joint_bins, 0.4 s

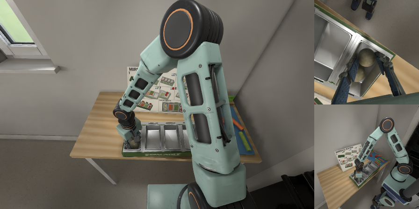R joints -12 38 34 124 -42 30 31, 326 257 915, -1 0 -100, -73 68 1, 51. Torso joints 445. Base. Camera -1 134 1580, 67 -1 -74, -1 -100 0

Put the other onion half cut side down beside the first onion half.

128 128 128 128 128 128 128 122 128 128 128 128
